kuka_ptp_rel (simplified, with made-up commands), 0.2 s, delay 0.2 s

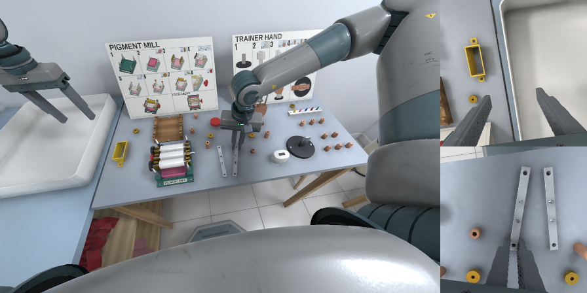R joints 109 34 -118 131 -89 67 -70, 450 -143 16, 0 0 -100, 29 96 0, 13. L joints 110 60 -102 101 -79 93 -141, 583 399 147, 1 0 -100, 2 100 0, 80. Torso joints 606. Camera 126 -13 500, 56 -11 -82, -19 -98 0

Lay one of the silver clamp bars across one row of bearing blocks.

R: PTP_REL {A1 0.92, A2 -5.12, A3 3.21, A4 -3.87, A5 4.06, A6 1.12, A7 -2.81}
R: GRIP(0.4)
L: PTP_REL {A1 0.02, A2 -0.03, A3 0.01, A4 -0.06, A5 0.03, A6 0.04, A7 -0.02}
